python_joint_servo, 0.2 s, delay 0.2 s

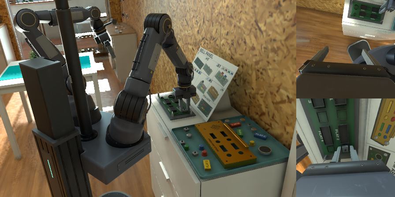R joints -28 43 -31 103 1 40 -51, 464 -173 843, 0 0 -100, 82 -58 0, 27. L joints 1 -15 13 111 -11 72 -19, 336 212 1123, 27 -15 -95, -50 -86 0, 110. Torso joints 486. Base. Camera -556 -874 1493, 66 62 -43, 66 -75 -7
right.servo_j([-0.483, 0.749, -0.536, 1.799, 0.009, 0.694, -0.895])
right.gripper.move(0.027)
left.servo_j([0.018, -0.270, 0.223, 1.930, -0.186, 1.249, -0.333])
left.gripper.move(0.110)
torso.move(0.486)
base.move(0.000, 0.000, 0.000)

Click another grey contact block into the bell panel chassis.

right.servo_j([-0.506, 0.691, -0.552, 1.814, -0.014, 0.738, -0.895])
right.gripper.move(0.032)
